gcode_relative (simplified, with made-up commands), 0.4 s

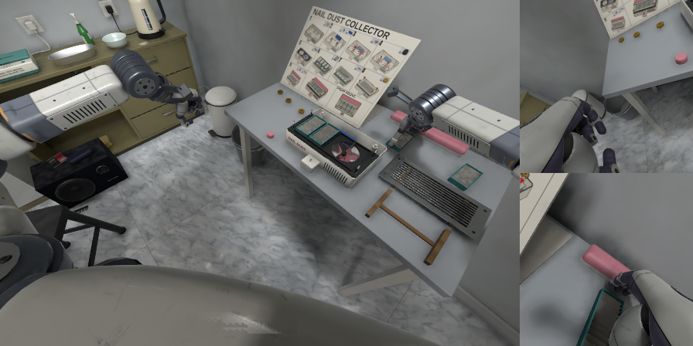R 744 -334 24, 5 2 -100, 82 -58 2, 96, tips 15 -16 121, 21 109 122, 4 110 124, -12 111 120, -28 108 100. L 557 342 103, 0 0 -100, -99 13 0, 11, tips 17 -29 106, 18 -66 108, 7 -43 74, -10 -40 66, -21 -40 59. Base. Head 14 54. Camera 121 18 520, 56 14 -81, 25 -97 0

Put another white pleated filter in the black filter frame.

T1 G91 G1 X0.3 Y-0.4 Z-4.8
T1 M100 (thumb) 0.0 2.5 1.0
T1 M100 (index) 0.0 -2.0 1.0
T1 M100 (middle) 0.0 -3.5 0.5
T1 M100 (ring) 0.0 -3.0 1.0
T1 M100 (little) -0.3 -2.9 1.5
T2 G91 G1 X0.0 Y0.0 Z0.0 A0.0 B0.0 C0.0 S11.0
